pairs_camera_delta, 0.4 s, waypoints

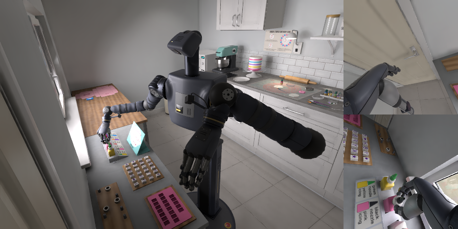R -470 195 1407, 7 90 44, -26 44 -86, 22, tips 15 26 124, 23 64 125, 6 63 125, -10 43 56, -22 42 50. L 71 158 549, 7 90 44, 67 -37 64, 96, tips 15 12 123, 21 -106 124, 4 -106 125, -13 -107 122, -28 -104 102. Base. Camera 860, -7 -90 -44

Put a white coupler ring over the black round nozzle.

R: position x=+1 y=+2 z=+1 rotation rx=+2.0 ry=+25.2 rz=+12.2 grip=-15 thumb thumb_x=+1 thumb_y=+14 thumb_z=-4 index index_x=-1 index_y=-5 index_z=-2 middle middle_x=+0 middle_y=-7 middle_z=-3 ring ring_x=+0 ring_y=+0 ring_z=+0 little little_x=+0 little_y=+0 little_z=+0 | L: position x=+0 y=+0 z=+0 | base forward=+0 left=+0 turn_left=+0.0
